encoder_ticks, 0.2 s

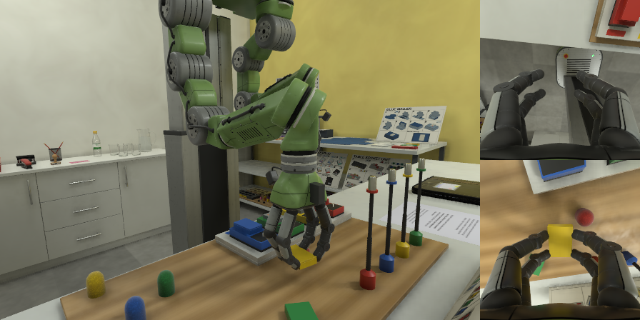R joints 11 1 22 80 134 128 50, 481 -279 811, 1 0 -100, 29 96 0, 32, tips 18 -23 146, 18 25 146, -18 25 146, -18 -24 146. L joints -8 -66 52 124 55 -141 150, 222 179 916, 0 0 -100, -4 -100 0, 49, tips 18 33 147, 18 -32 147, -18 -32 147, -18 32 147. Torso joints 754. Base. Camera 727 -676 1057, -68 71 -17, 72 69 -3
2179,2056,2298,2961,3576,3505,2611,32,18,-23,146,18,25,146,-18,25,146,-18,-24,146,1962,1300,2639,3454,2671,440,3758,49,18,33,147,18,-32,147,-18,-32,147,-18,32,147,754,0,0,2048

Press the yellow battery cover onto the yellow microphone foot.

2132,1981,2362,3028,3507,3609,2569,17,18,-4,139,18,-2,136,-18,-1,136,-18,2,136,1962,1300,2638,3454,2670,441,3757,50,18,33,147,18,-32,147,-18,-32,147,-18,32,147,754,0,0,2048
